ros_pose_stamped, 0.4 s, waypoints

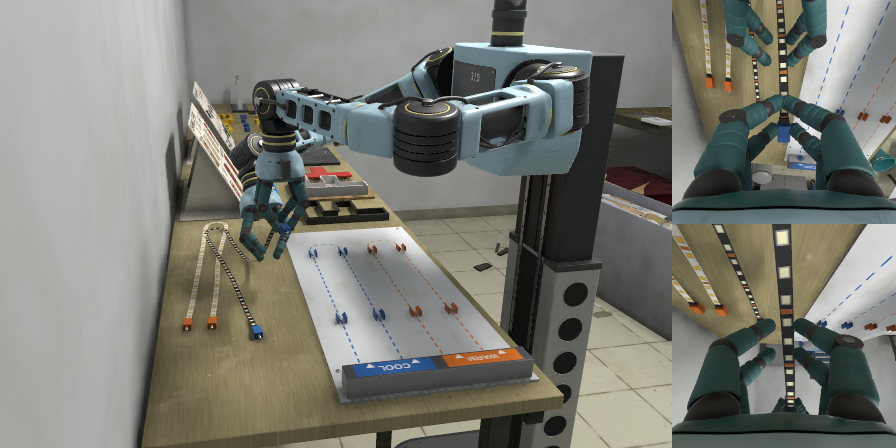R 528 23 95, -9 66 -74, -99 -14 0, 18, tips 19 -16 131, 19 18 131, -19 18 131, -19 -18 131. L 511 89 180, 0 -1 -100, -99 -15 0, 0, tips 19 3 129, 19 -6 131, -19 -12 132, -19 13 132. Base. Camera 620 1126 542, -19 -92 -33, -98 20 1
right_pose: {position: {x: 0.5285, y: 0.0226, z: 0.0949}, orientation: {x: -0.706, y: 0.611, z: 0.270, w: 0.235}}
right_gripper: {position: 0.0176}
right_thumb: {thumb_x: 0.0186, thumb_y: -0.0161, thumb_z: 0.1310}
right_index: {index_x: 0.0186, index_y: 0.0177, index_z: 0.1310}
right_middle: {middle_x: -0.0186, middle_y: 0.0177, middle_z: 0.1310}
right_ring: {ring_x: -0.0186, ring_y: -0.0177, ring_z: 0.1310}
left_pose: {position: {x: 0.5106, y: 0.0886, z: 0.1798}, orientation: {x: 0.757, y: -0.654, z: 0.000, w: 0.003}}
left_gripper: {position: 0.0000}
left_thumb: {thumb_x: 0.0186, thumb_y: 0.0034, thumb_z: 0.1291}
left_index: {index_x: 0.0186, index_y: -0.0056, index_z: 0.1306}
left_middle: {middle_x: -0.0186, middle_y: -0.0123, middle_z: 0.1317}
left_ring: {ring_x: -0.0186, ring_y: 0.0126, ring_z: 0.1319}
base: {forward: 0.0000, left: 0.0000, turn_left: 0.000}

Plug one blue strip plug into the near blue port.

right_pose: {position: {x: 0.5257, y: 0.0167, z: 0.0971}, orientation: {x: -0.713, y: 0.606, z: 0.269, w: 0.230}}
right_gripper: {position: 0.0030}
right_thumb: {thumb_x: 0.0186, thumb_y: -0.0081, thumb_z: 0.1310}
right_index: {index_x: 0.0186, index_y: 0.0099, index_z: 0.1310}
right_middle: {middle_x: -0.0186, middle_y: 0.0099, middle_z: 0.1310}
right_ring: {ring_x: -0.0186, ring_y: -0.0099, ring_z: 0.1310}
left_pose: {position: {x: 0.5032, y: 0.0982, z: 0.1732}, orientation: {x: 0.754, y: -0.657, z: 0.000, w: 0.004}}
left_thumb: {thumb_x: 0.0186, thumb_y: -0.0230, thumb_z: 0.1105}
left_index: {index_x: 0.0186, index_y: 0.0342, index_z: 0.0956}
left_middle: {middle_x: -0.0186, middle_y: 0.0325, middle_z: 0.0949}
left_ring: {ring_x: -0.0186, ring_y: -0.0327, ring_z: 0.0950}
base: {forward: 0.0001, left: -0.0001, turn_left: 0.000}
